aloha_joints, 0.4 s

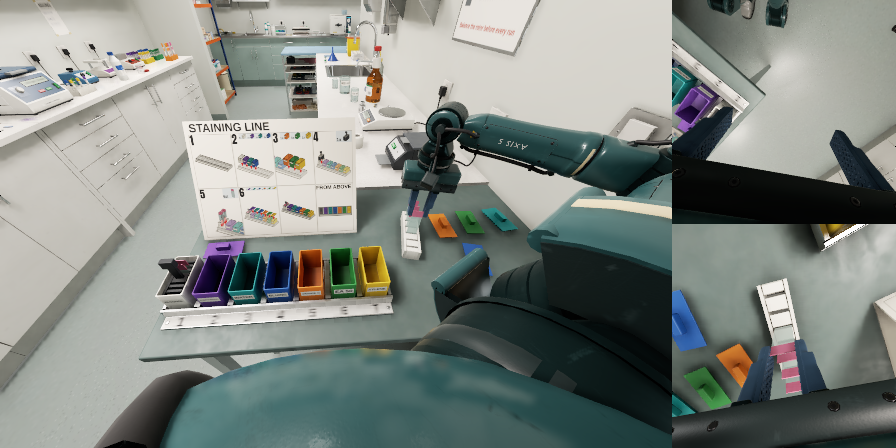R joints 108 95 -107 115 -90 92 -114, 326 -450 103, -2 2 -100, 71 71 0, 25. L joints -24 130 47 119 129 -86 52, 346 233 282, 0 0 -100, 0 100 0, 110. Torso joints 447. Base. Head -34 45. Camera 97 -46 468, 59 -40 -70, -57 -82 0
[-0.415, 2.261, 0.824, 2.074, 2.252, -1.502, 0.901, 1.00, 1.894, 1.663, -1.876, 2.015, -1.564, 1.612, -1.997, 0.23, 0.447, 0.000, 0.000, 0.000, -0.601, 0.778]

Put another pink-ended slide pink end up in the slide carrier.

[-0.416, 2.261, 0.823, 2.076, 2.250, -1.501, 0.902, 1.00, 1.939, 1.470, -1.818, 2.068, -1.454, 1.665, -1.790, 0.20, 0.448, 0.000, 0.000, 0.000, -0.600, 0.778]
